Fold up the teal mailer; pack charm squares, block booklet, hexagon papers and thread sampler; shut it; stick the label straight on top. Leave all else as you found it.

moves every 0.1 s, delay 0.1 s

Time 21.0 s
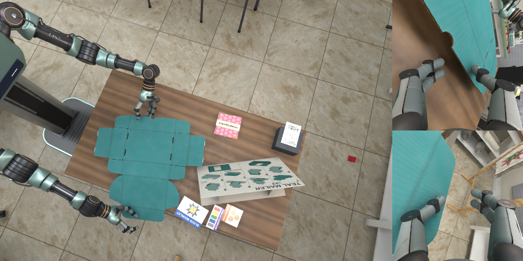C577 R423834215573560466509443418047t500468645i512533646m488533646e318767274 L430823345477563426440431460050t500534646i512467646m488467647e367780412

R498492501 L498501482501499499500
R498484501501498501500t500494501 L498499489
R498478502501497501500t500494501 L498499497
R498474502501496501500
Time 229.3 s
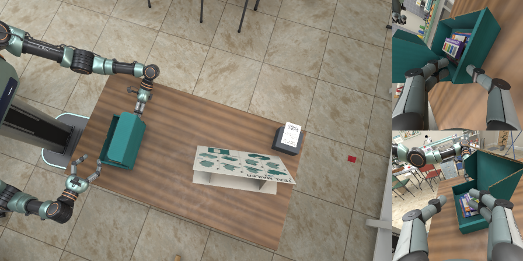C577 R388776280535528589587527458044t500469645i512530647m488530646e295787242 L422812342461551424491580559033t500526645i512475647m488476646e366772395

R538465496511515512500t500489500i500511500m500511500 L499499500
R540476507510514509500t500491500i500510500m500509500
R537489515508511507500
R530500518505508504500
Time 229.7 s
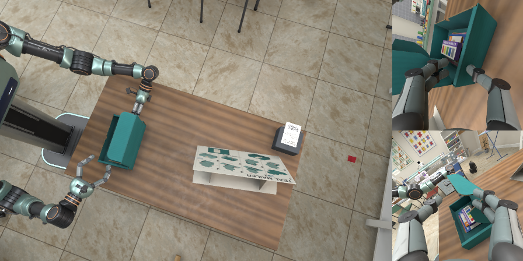C577 R405763279549520585571547448064t500458646i512540647m488540646e307786247 L421812342461552424494581558033t500526645i512475647m488476646e365773395

R517504514502504502500
R507502507501502500500
R502501502
hold
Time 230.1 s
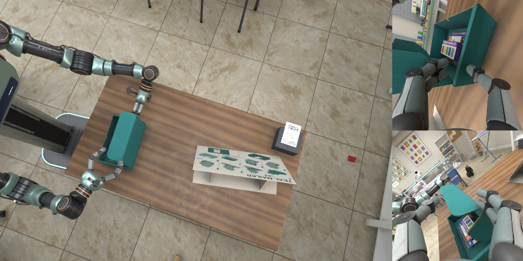C577 R412764284553519583567551446069t500456646i512543647m488542646e311787253 L421812342461552424494581558033t500526645i512475647m488476646e365773395

hold
hold
R507506507495494506500 L496504506500499500500
R515512514491487513500 L493508511500498499500
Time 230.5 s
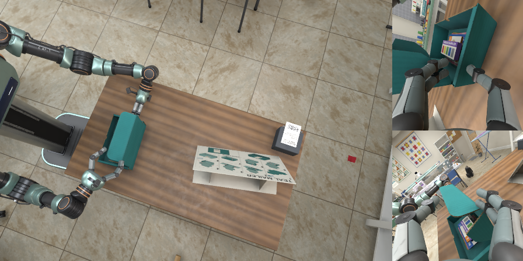C577 R413766285550522584567552446069t500456646i512543647m488542646e314786254 L421813343461552424494581559033t500526645i512475647m488475646e365773396

R519514519489484515500 L494512511500498499500
R514514518490487514500 L497512506
R497513512493496506500 L498511503500499500500
R479511506495504497500 L497508501
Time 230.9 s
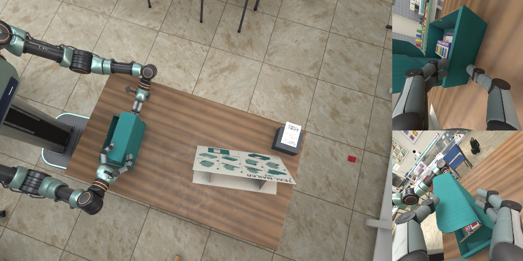C577 R418772292530540586566557450069t500456646i512543647m488542646e328778261 L420818346463552423493581558036t500526645i512475647m488471647e362776398

R470510504496503488500 L497506499m500505500
R469510506496500482500 Lm500508499
R474511506496499479500 Lm500510499
R477514505496500479500 Lm500512499
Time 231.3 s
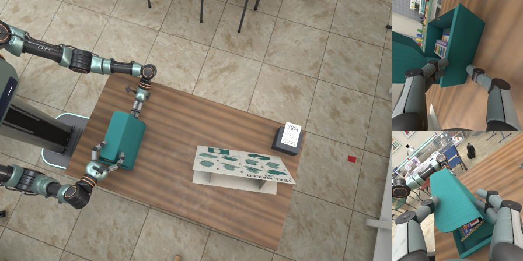C577 R406777295542538583575537445070t500456646i512543647m488543646e312789263 L420819347464551422493582557038t500526645i512475647m488467647e363775399

R480516503495503478500m500500501 L498503498m500514498
R483519501494506478500 Lm500515498
R486521500492508479500 Lm500516498
R489522499492509481500 Lm500517497
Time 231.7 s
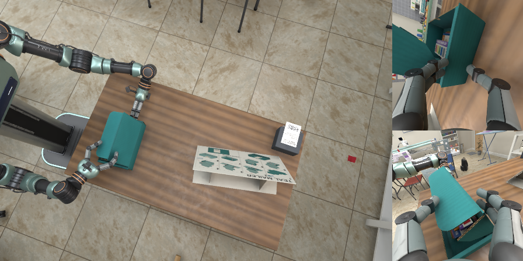C577 R399784295558530576578507438071t500456646i512543647m488544647e294797266 L420818346464551422493582557037t500526645i512475647m488468647e363775399

R494523499496507486500 Lm500518497
R499522498501504491500m500498500 Lm500519497
R502515498 Lm500520496
Lm500520496
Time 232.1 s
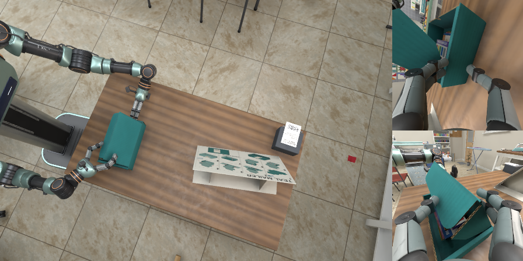C577 R398791295567522571574494433071t500455645i512543647m488544647e284799270 L420818346464551422493582557036t500526645i512475647m488470648e363775398

Rm500498499 Lm500521495
Lm500521495
R499503500499500499500t500502500m500498499 Lm500522494
R494511502494501494500 Lm500523494
R488520504489501490500
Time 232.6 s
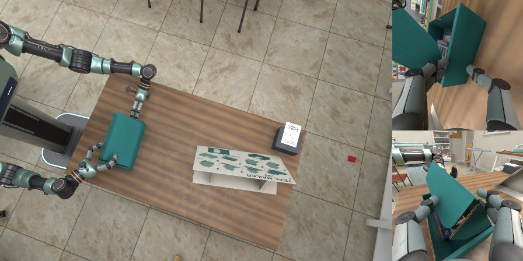C577 R398792295567522571574492433071t500455645i512543647m488543646e282799271 L420818346464551422494582557036t500526645i512475647m488471647e363775398

R488526504488498489500 Lm500524493
R492528504488495491500m500498500 Lm500524493
R494525504491494495500t500503500 Lm500525493
R494519504494495498500
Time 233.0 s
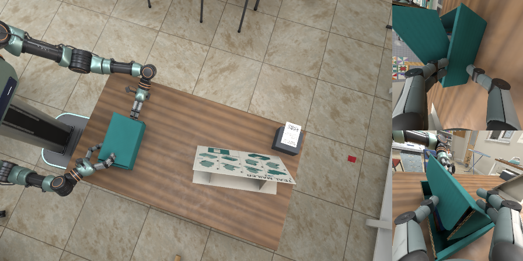C577 R393802297568524570573470439072t500455645i512543647m488544646e277799274 L420818346464551422494582557035t500526645i512475647m488472647e363775398

R496511502497497500500 Lm500526492
Ri500499500m500496501
R501503501t500507500i500495500m500493501 Lm500526492
Rt500513499i500491499m500488500
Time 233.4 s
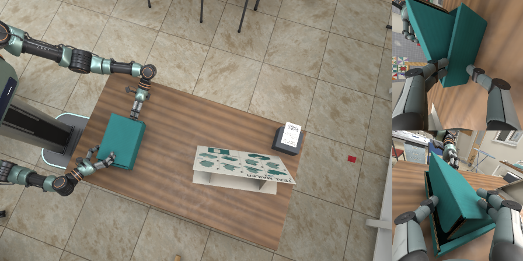C577 R391805298565526571575466443073t500455645i512543647m488547646e276800274 L420818346464551422494582557035t500526645i512475647m488472647e363775398

Rt500516498i500488499m500484499 Lm500527491
Rt500513499i500493500m500487500
Rt500507499 Lm500527491
R501502501500499503500t500502500i500501500m500490500 Lm500528491
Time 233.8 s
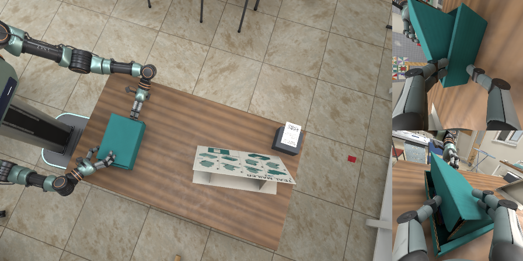C577 R391806298566526571575466443059t500463645i512533646m488546646e276800274 L420818346464551422494582556035t500526645i512475647m488473647e363775398

R499502502500497507500t500500501i500503500m500492500
R498503505500496509500t500499500i500504500m500493500 Lm500528490
R499503514498495507500t500499500i500504500m500493500
R498504520497495504500m500493500 Lm500528490
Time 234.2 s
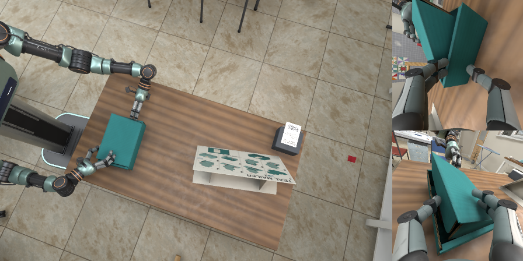C577 R390806299561531573579471446064t500459646i512535646m488547646e279800275 L420817345464551422494582556034t500526645i512475647m488474647e363775398

R494504520497496503500i500503500m500494500
R488507515
R484511509500498502500t500496500i500506500m500497500 Lm500528490
R484514505m500496500
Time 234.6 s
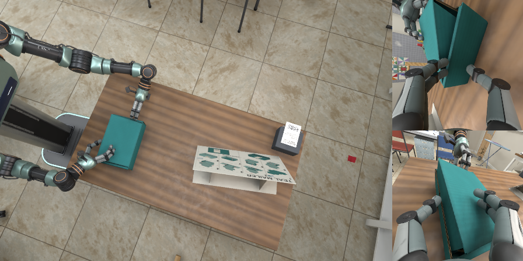C577 R387809306556536574582471451065t500460645i512538646m488546646e277800282 L420817346464551422494582556034t500526645i512475647m488474647e363775398

R489511503m500496501
Rm500495501 Lm500529490
hold
Rm500494500
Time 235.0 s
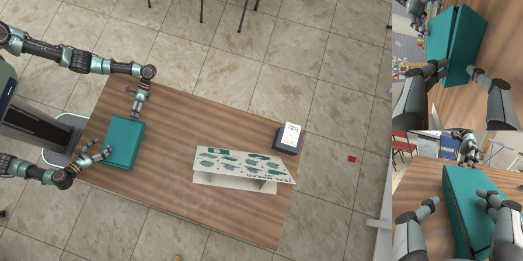C577 R383812307555536575583472452071t500456645i512543646m488546647e274800283 L420817346464551422494582556034t500526645i512475647m488474647e363775398

R500500500500500500500m500493500 L500500500500500500500
hold
Rm500493500 Lm500526490
Lm500522490
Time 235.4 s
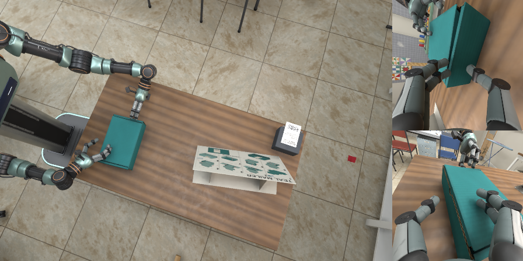C577 R383812307556536575583471452070t500456645i512543646m488544647e274800283 L420816345464550421495583555031t500526645i512475647m488480646e363775398

R500500501m500493499 Lm500521491
R499502501 L499507504503499502500m500520491
R497506502500500501500 L498513506505499503500m500519492
R497507503501500502500 L497516507506499503500m500519492
L497515505m500521492
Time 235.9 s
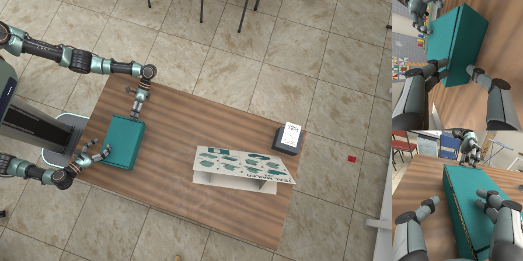C577 R382814308555536575583472452068t500456645i512543646m488541646e273800283 L420818346464551422494582557035t500526645i512475647m488473647e363775398

R500501501m500497500 Lm500525492
hold
Rm500498501 Lm500530491
R499496500t500508500i500492500m500491500 L498505502t500498500i500502500m500511498
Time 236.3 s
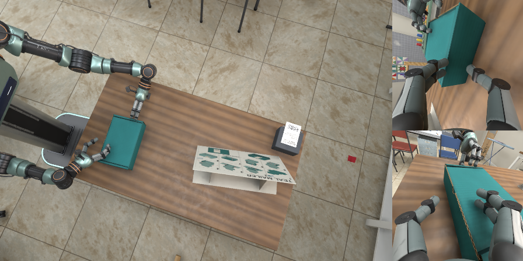C577 R382814308555536575583473452068t500456645i512543646m488541646e273800283 L420818347464551422494582557036t500526645i512475647m488470647e363775398

R495485501t500512500i500488500m500487500 L499496505t500494499i500505499m500508499
R486476504t500512500i500488501m500488500 L502490516m500506499
R469472508t500512500i500488500m500488500 L507491534t500495499i500505499m500506499
R462474510t500512500i500489500m500488500 L507494539t500495498i500505499m500503499
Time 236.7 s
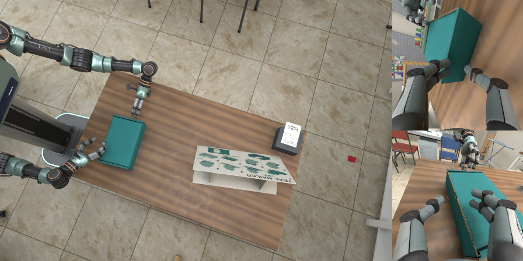C577 R376806309555536575583473452043t500468646i512531647m488528646e267799285 L422816354463553423492580559026t500520645i512480646m488476646e364774402

R468480508t500512500i500488500m500488500 L504496530t500502501i500499501m500501501
R481488504t500512500i500488500m500488500 L502498514t500497500i500502500m500503500
R492495501t500512500i500488500m500490500 L501500504t500504502i500497501m500502501
Rt500505500i500489500m500495500
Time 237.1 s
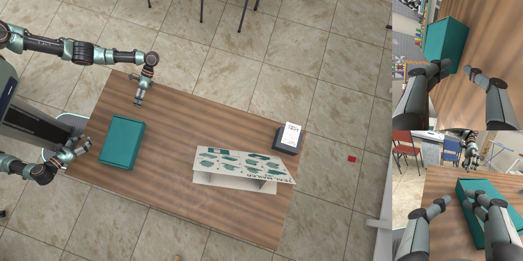C577 R366800312555536575583473452016t500483646i512517647m488514647e259798288 L424816362463553423492580559022t500519645i512481646m488478646e367770406

Rt500505500i500495500m500496500
Rt500503499m500498499 Li500499500
Rt500512495i500493497m500491497
Rt500503499i500498499m500498499
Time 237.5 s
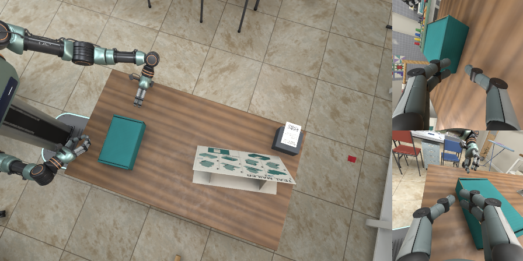C577 R367800312555536575583473452004t500489644i512511646m488510646e260798288 L424816362463553424492580559026t500522646i512479647m488479647e367770406

R499501499t500509496i500491497m500493497
Rt500498502i500501501m500501501
Rt500505498i500495499m500495499
Rt500495503i500504502m500504502
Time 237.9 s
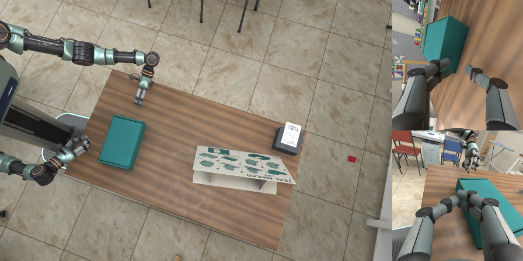C577 R367801312555536575584473452000t500494643i512506645m488505645e259798287 L424816362463553424492580559026t500522646i512479646m488479647e367770406

hold
hold
Rt500497501m500503501 B499502498
B498505495
B496510491
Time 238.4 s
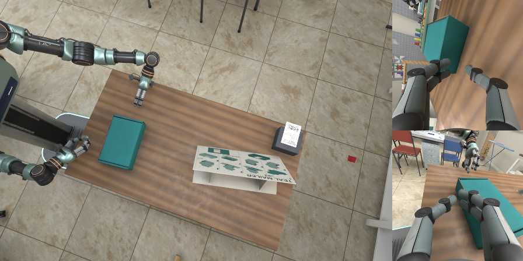C577 R366801312555536575583473451003t500489645i512510646m488510646e259798288 L424816361463553424492580560026t500522646i512479646m488479647e367770406

B494514487
B492519482
B490523478
B488527474
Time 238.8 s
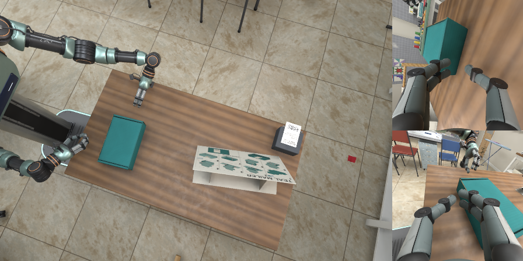C577 R363801315559536572581473447004t500489645i512510646m488510646e255798297 L423816362459553426495580560026t500522646i512479646m488479647e369771409

B487530471
B486534467
B484538463
B483542459
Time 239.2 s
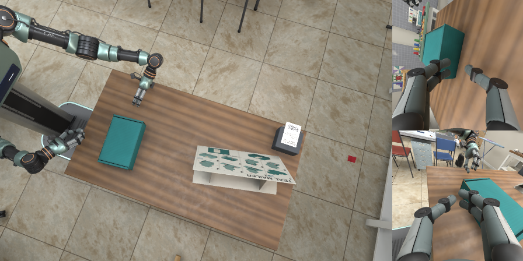C577 R358801322566536566575473440004t500489645i512510646m488510646e249798314 L422816363452553430501580560026t500522646i512479646m488479647e372770415

B482546456
B481549454
B479551451
B478554448
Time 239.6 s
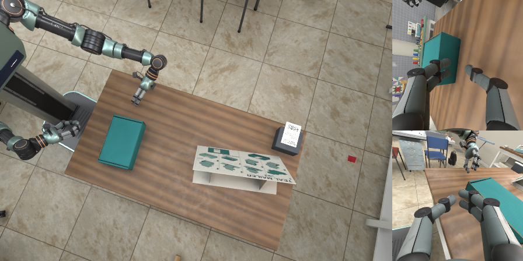C577 R352801333574536557566473430004t500489645i512510646m488510646e243798340 L421816365443553437509580559026t500522646i512479646m488479647e379770423

B477558445
B477560443
L500499502 B476562441
B475564438
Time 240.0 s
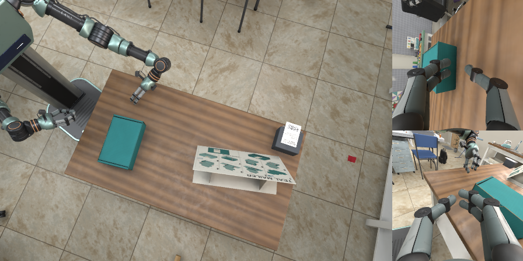C577 R347801347583536543554473420004t500489645i512510646m488510646e240798372 L420816367433553448519580557026t500522646i512479646m488479647e388770431

B474567436
B474568435
B474568435
B473570433
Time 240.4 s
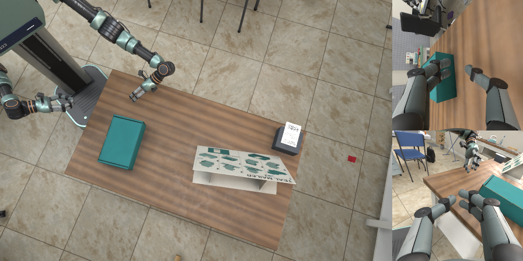C577 R343800364589536527537473411004t500489645i512510646m488510646e243798409 L419816369425553461530580552026t500522646i512479646m488479647e401770438

B473571432
B473571433
B473572432
B473573431
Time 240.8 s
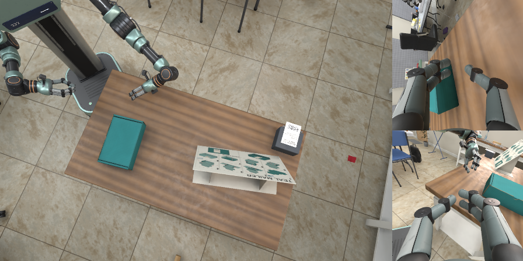C577 R344801382593536508519473405004t500489645i512510646m488510646e255798446 L419816372418553477539580545026t500522646i512479646m488479647e415770444

B473572431
B473572431
B473570434
B474569435
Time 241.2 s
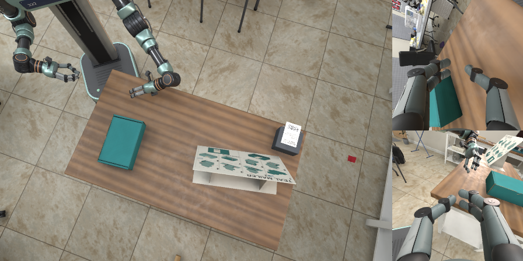C577 R348800400593536489499473404004t500489645i512510646m488510646e274798481 L420816375415553494548580536026t500522646i512479646m488479647e430770445

B474567435
B475565437
B475564439
B476562441
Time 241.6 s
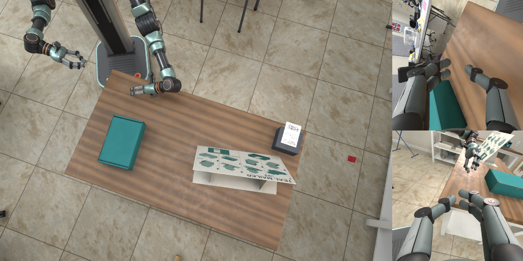C577 R354801415589536472481473406004t500489645i512510646m488510646e297798508 L420816377416553510554580527026t500522646i512479646m488479647e444770445

B476560442
B477558444
B479555448
B479553450
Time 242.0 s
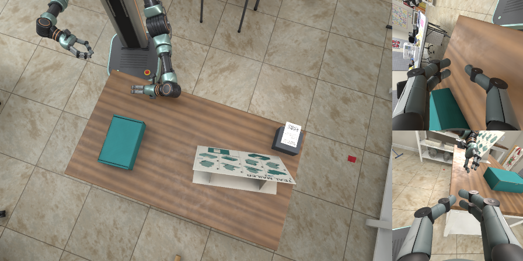C577 R363800427583536457466473410004t500489645i512510646m488510646e322798529 L421816379419553524557580517026t500522646i512479646m488479647e456770442

B480549453
B481546455
B483542460
B484538463
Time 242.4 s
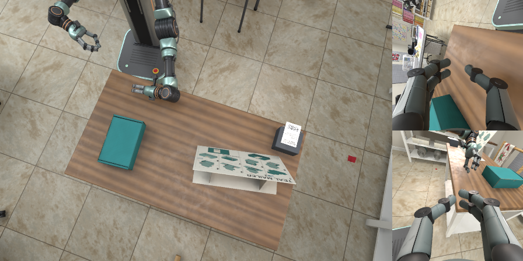C577 R371800436577536447454473415004t500489645i512510646m488510646e344798542 L423816380423553535559580510026t500522646i512479646m488479647e465770438

B485535465
B487531470
B489528474
B490524477
